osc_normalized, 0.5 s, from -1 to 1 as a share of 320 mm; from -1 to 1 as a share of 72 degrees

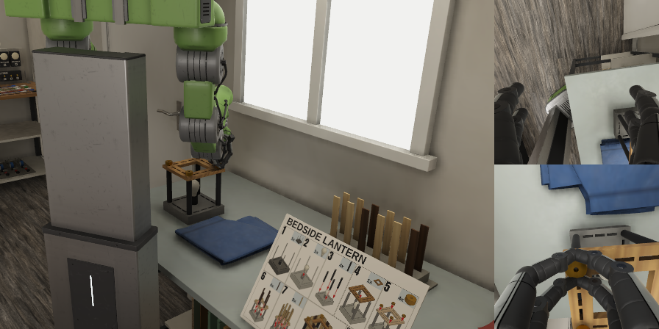R 512 -96 204, 0 0 -100, -81 58 0, 0, tips 19 -5 145, 18 2 145, -18 4 145, -18 -3 145. L 470 423 340, 0 -1 -100, 75 -66 0, 126, tips 18 74 147, 18 -74 147, -18 -74 147, -18 74 147. Base. Camera -1096 -680 826, 90 26 -34, 29 -95 4

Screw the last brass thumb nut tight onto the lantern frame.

[0.000, 0.000, 0.000, -0.002, -0.001, -0.778, 1.00, 0.000, 0.000, 0.000, 0.000, 0.000, 0.000, 0.000, 0.000, 0.000, 0.000, 0.000, 0.000, 0.000, 0.000, 0.000, 0.000, 0.000, 0.000, -1.00, 0.000, 0.000, 0.000, 0.000, 0.000, 0.000, 0.000, 0.000, 0.000, 0.000, 0.000, 0.000, 0.000, 0.000, 0.000]
